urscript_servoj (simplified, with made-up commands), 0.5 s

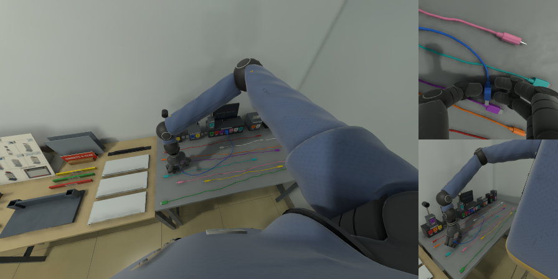R joints 86 8 -121 103 -62 -13 79, 608 76 789, 4 -2 -100, -25 97 -3, 21, tips 0 -23 158, 15 21 160, -15 21 160. Torso joints 811. Base. Head -12 50. Camera 133 -19 1622, 62 -13 -77, -21 -98 0
servoj([1.5083, 0.1416, -2.1051, 1.7951, -1.0791, -0.2195, 1.3708])
rq_move(220)
set_thumb([0.000, -0.023, 0.158])
set_index([0.015, 0.021, 0.160])
set_middle([-0.015, 0.021, 0.160])
set_torso([0.811])
set_base([0.000, 0.000, 0.0000])
set_head([-0.2104, 0.8740])

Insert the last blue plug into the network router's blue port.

servoj([1.4976, 0.1422, -2.1090, 1.7866, -1.0730, -0.2260, 1.3623])
rq_move(245)
set_thumb([0.000, -0.015, 0.159])
set_index([0.015, 0.012, 0.159])
set_middle([-0.015, 0.013, 0.160])
set_base([0.000, 0.000, 0.0001])
